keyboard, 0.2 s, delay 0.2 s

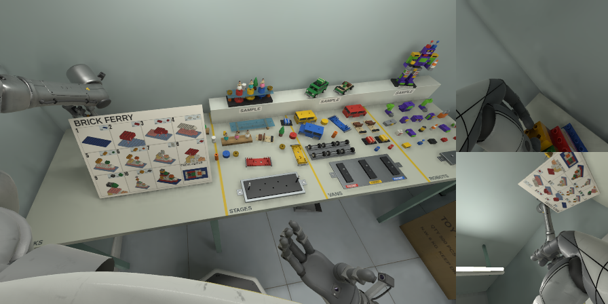R 164 365 75, -25 -95 17, -75 31 59, 104, tips 9 -10 133, 25 112 135, 7 113 135, -11 113 131. L -591 582 632, -2 100 2, 99 2 -12, 6, tips 17 -35 121, 19 -67 122, 7 -49 67, -11 -46 61. Base. Camera 699, 0 79 61, 100 0 0

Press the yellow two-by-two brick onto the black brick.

R> a2 w3 L> a1 r7 w2 x1 thumb 0 5 0 index 0 -3 -1
